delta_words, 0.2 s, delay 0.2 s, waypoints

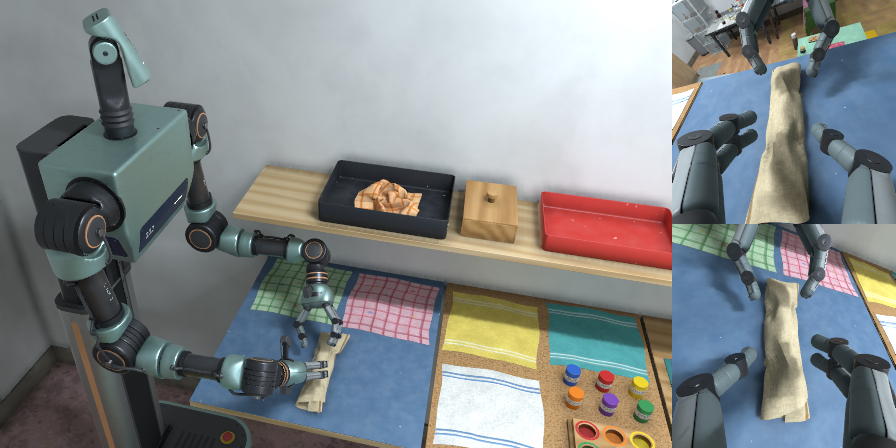R -46 1127 1009, 40 64 66, 91 -34 -22, 60, tips 0 -39 146, 12 38 147, -12 38 147. L -22 1128 1110, 4 62 -78, -91 34 22, 60, tips 0 40 146, 12 -38 147, -12 -37 147. Base. Camera 1975, 1 56 83, 100 -2 0

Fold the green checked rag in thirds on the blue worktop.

R left 15 up 14 away 4 tipleft 1 open 16t500492500i500509500m500508500 L left 15 up 15 away 4 tipleft 1 open 16t500508500i500492500m500491500 B499499500
